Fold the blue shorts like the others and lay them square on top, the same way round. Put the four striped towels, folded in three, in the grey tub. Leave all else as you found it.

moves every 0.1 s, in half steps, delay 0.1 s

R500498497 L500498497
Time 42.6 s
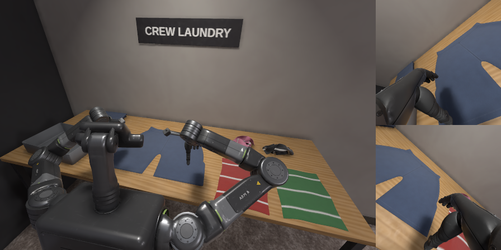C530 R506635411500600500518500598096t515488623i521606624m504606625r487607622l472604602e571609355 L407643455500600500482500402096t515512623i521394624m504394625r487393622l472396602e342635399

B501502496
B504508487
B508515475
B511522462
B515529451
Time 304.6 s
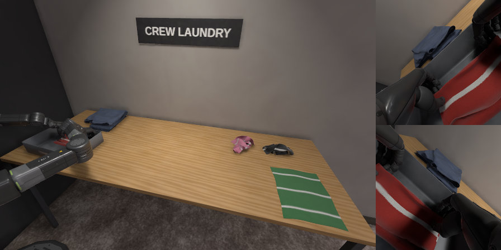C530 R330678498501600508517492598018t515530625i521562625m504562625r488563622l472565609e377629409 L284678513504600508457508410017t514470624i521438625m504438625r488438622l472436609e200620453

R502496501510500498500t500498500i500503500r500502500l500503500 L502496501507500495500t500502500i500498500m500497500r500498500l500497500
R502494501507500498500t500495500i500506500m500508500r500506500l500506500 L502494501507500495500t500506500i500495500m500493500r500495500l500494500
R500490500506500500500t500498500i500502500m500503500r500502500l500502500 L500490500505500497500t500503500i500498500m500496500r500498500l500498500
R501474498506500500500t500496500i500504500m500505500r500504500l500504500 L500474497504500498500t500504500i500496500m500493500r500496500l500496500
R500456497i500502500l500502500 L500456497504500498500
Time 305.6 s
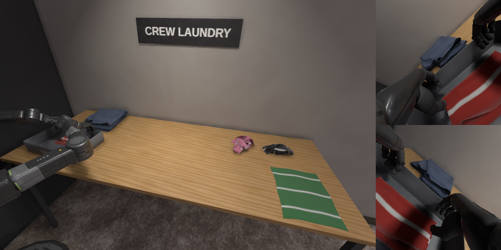C530 R330666498503598517516482597035t515522625i521572625m504573625r488572622l473575609e379624407 L284666513508599515457517411037t515478624i521428625m504425625r488428622l472425609e197615452

R493452481i500501500m500501500r500501500l500501500 L496452480t500501500i500499500r500499500l500499500
R494456479 L494456479
R494458479 L493460478499500502500t500501500i500499500r500499500
R494460476499500502500 L494460476
R493464475t501499500r500501500l500501500 L493462475499500502500t500501500m500499500l500499500
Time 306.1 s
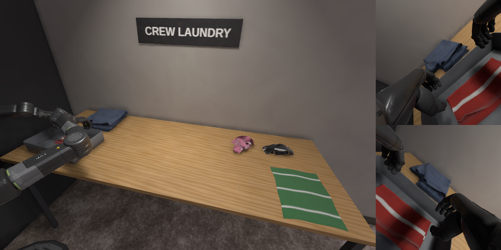C530 R328654494503599516516484597038t514521625i521573625m504573625r487573622l473576609e379618406 L282654509507599515457516411037t515479624i521427625m504427625r488426622l472424609e194610450

R492466469497500500500 L491464471
R489466467i500501500m500501500 L491466468i500499500r500499500e486476488
R489466464 L489466464497500500500e486478488
R488470463 L489468461
R491474465 L489474464
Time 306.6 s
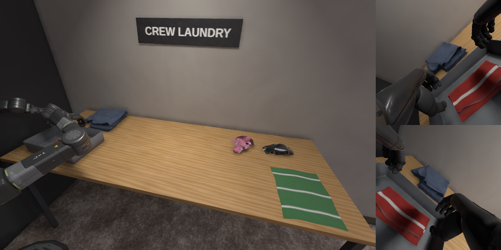C530 R326645486502599515517485597039t515520625i521574625m504574625r487574622l473576609e381613404 L280646501507599513457515411039t514480624i521426625m504426625r488425622l472424609e191605447

R492480469497500500500 L492480469t501501500
R494484476 L494486476
R495488482 L496488483
L498492490
L500496494
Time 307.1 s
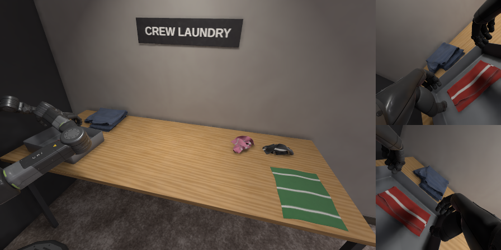C530 R324641480502599514517486598040t515520625i521574625m504574625r487574622l473576609e382610402 L278641494507599513457514411040t515481624i521426625m504426625r488425622l472424609e187603445

R500498497
hold
hold
B500499500
B500497500
B500494500
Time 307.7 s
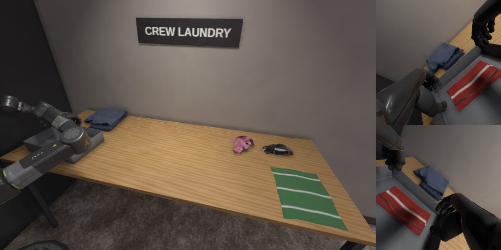C530 R324641479502599514517486598040t515520625i521574625m504574625r487574622l473576609e382610402 L278641494507599513457514411040t515481624i521426625m504426625r488425622l472424609e187603445

B500490500
B500486500
B500482500
B500479500
B500476501
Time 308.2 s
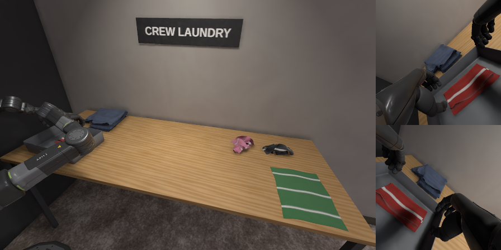C530 R329641477502599514517486598040t515520625i521574625m504574625r487574622l473576609e388610400 L284641492507599513457514411040t515481624i521426625m504426625r488425622l472424609e193603443

B500473501
B500470500
B500466500
B501463500
B501461500
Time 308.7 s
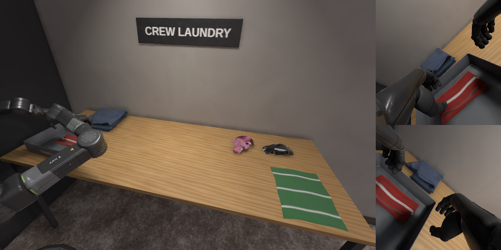C530 R346641473502599514516486598040t515520625i521574625m504574625r487574622l473576609e403610396 L300641487507599513457514411040t515481624i521426625m504426625r488425622l472424609e208603439

B500458500
B500454501
B500451501
B500449500
B500446500
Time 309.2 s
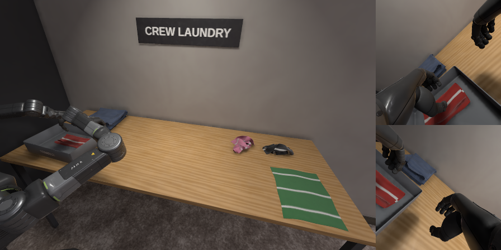C530 R369641466502599514516486598040t515520625i521574625m504574625r487574622l473576609e426610390 L324641480507599513457514411040t515481624i521426625m504426625r488425622l472424609e231603432

B501444501
B501442501
B500440500
B500438500
B500435501
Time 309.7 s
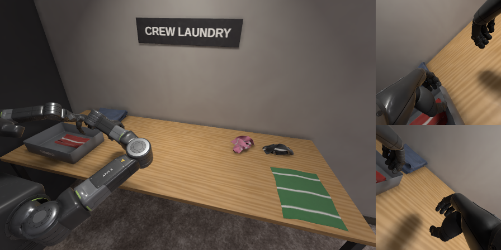C530 R400641457502599514516486598040t515520625i521574625m504574625r487574622l473576609e455610382 L354641472507599513457514411040t515481624i521426625m504426625r488425622l472424609e261603424

B501434501
B501433501
B500431501
B500430500
B500428500
